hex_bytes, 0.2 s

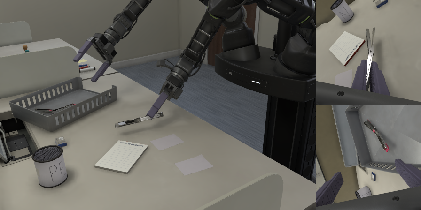R -299 354 1170, -54 56 -63, 37 83 42, 110. L -47 464 964, -58 56 -58, -16 63 76, 9. Camera 517, -2 41 91, 100 5 0

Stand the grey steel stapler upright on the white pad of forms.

8008008008008008000007B87078A38B47FD996FFE
